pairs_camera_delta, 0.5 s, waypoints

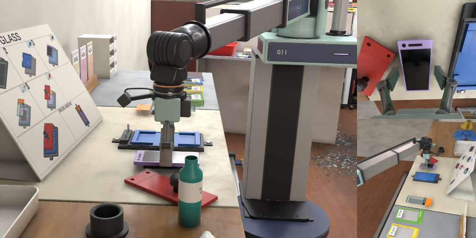R -25 78 956, -3 96 29, 3 -29 96, 81. Camera 381, 2 -96 -29

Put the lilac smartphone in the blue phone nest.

position x=+0 y=+0 z=+0 rotation rx=+0.0 ry=+0.0 rz=+0.1 grip=-22
